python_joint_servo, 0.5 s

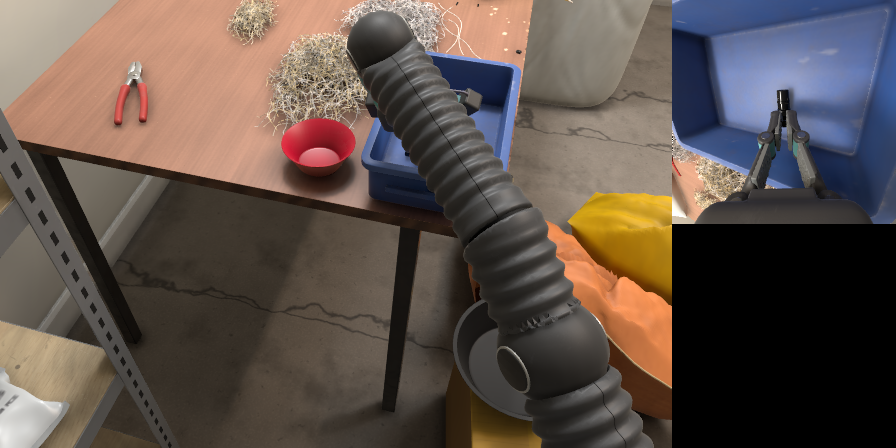R joints 47 50 24 -24 96 -52, 493 -605 49, -19 -39 -90, -4 92 -39, 6. Torso joints 136. Camera 411 101 649, 19 -64 -75, -96 -28 -1
arm.servo_j([0.821, 0.874, 0.410, -0.424, 1.677, -0.903])
arm.gripper.move(0.006)
torso.move(0.136)

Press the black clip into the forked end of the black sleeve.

arm.servo_j([0.822, 0.866, 0.453, -0.427, 1.645, -0.892])
arm.gripper.move(0.000)
